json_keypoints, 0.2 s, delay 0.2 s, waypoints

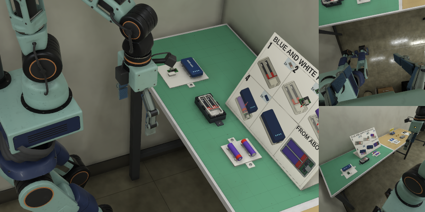R 172 -291 293, 0 0 -100, 0 -100 0, 138. Base. Camera -287 -1131 1204, 39 62 -68, 87 -49 5
{"arm": {"points": [172.4, -291.2, 412.5, 172.4, -212.2, 292.5, 172.4, -370.2, 292.5]}, "base": [0.0, 0.0, 0.000]}

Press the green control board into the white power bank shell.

{"arm": {"points": [174.4, -287.6, 410.5, 174.4, -228.7, 290.5, 174.4, -346.7, 290.6]}}
